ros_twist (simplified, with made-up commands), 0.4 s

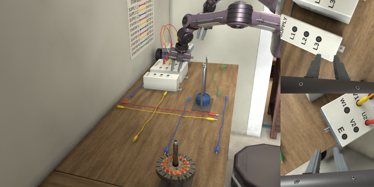R 565 -281 194, 23 10 -97, 90 -41 17, 27. L 618 197 133, 27 -15 -95, -93 -29 -22, 27. Base. Camera 274 1588 667, 34 -84 -43, -93 -35 -5

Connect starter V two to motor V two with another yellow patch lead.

right_twist: {linear: {x: 0.000, y: -0.005, z: -0.002}, angular: {x: 0.00, y: 0.00, z: 0.00}}
right_gripper: {position: 0.027}
left_twist: {linear: {x: 0.000, y: -0.005, z: 0.001}, angular: {x: 0.00, y: 0.00, z: 0.00}}
left_gripper: {position: 0.027}
cmd_vel: {linear: {x: -0.001, y: 0.043}, angular: {z: 0.000}}
